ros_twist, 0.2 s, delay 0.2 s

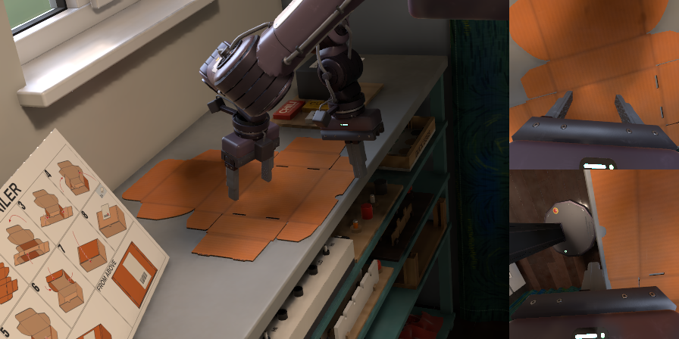R 305 -50 30, -11 2 -99, 99 -4 -11, 0. L 491 55 31, 20 -5 -98, -28 -96 0, 80. Base. Camera -320 1284 774, 49 -76 -44, -87 -48 -14

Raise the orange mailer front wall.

right_twist: {linear: {x: 0.011, y: 0.000, z: -0.027}, angular: {x: 0.00, y: 0.00, z: 0.00}}
right_gripper: {position: 0.000}
left_twist: {linear: {x: -0.018, y: 0.000, z: -0.039}, angular: {x: 0.00, y: 0.00, z: 0.00}}
left_gripper: {position: 0.079}
cmd_vel: {linear: {x: 0.000, y: 0.000}, angular: {z: 0.00}}
